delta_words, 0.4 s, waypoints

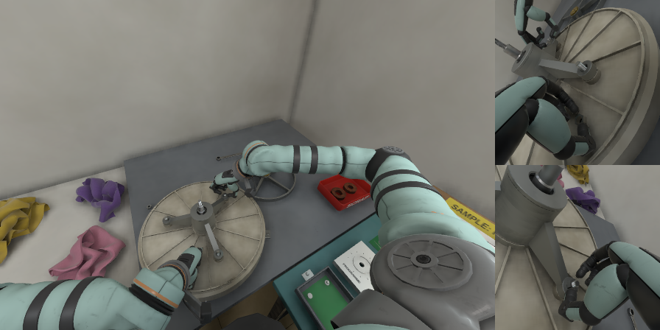R -51 494 387, 0 100 0, -96 0 28, 11, tips 15 23 91, 15 56 91, 6 37 62. L -104 519 169, 0 100 0, -10 0 -99, 9, tips 14 -24 90, 15 -55 91, 5 -36 62. Base. Head -30 38. Camera 562, 3 68 73, 100 -4 0

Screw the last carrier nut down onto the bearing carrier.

R right 1 down 1 near 1 tipaway 0 open 1t500500500i501500500m500500500 L right 0 tipaway 0 close 6t500496500i500506500m500500499 B500500500 E499500
